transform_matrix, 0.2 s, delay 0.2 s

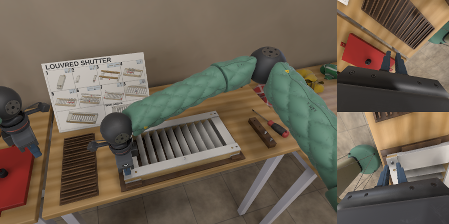R 550 213 86, 0 0 -100, 100 1 0, 20. L 648 481 162, 0 0 -100, -92 -38 0, 14. Base. Camera 139 194 736, 68 -21 -70, -29 -96 1
right matrix: -0.008 1.000 0.002 0.550 1.000 0.008 -0.002 0.213 -0.003 0.002 -1.000 0.086; gripper: 0.020
left matrix: 0.382 -0.924 0.002 0.648 -0.924 -0.382 -0.001 0.481 0.002 -0.002 -1.000 0.162; gripper: 0.014
base: 0.000 0.000 0.000

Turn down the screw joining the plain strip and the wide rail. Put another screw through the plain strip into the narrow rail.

right matrix: -0.272 0.962 -0.005 0.555 0.962 0.272 -0.001 0.132 0.001 -0.005 -1.000 0.105
left matrix: 0.382 -0.924 0.003 0.648 -0.924 -0.382 -0.001 0.480 0.002 -0.002 -1.000 0.163
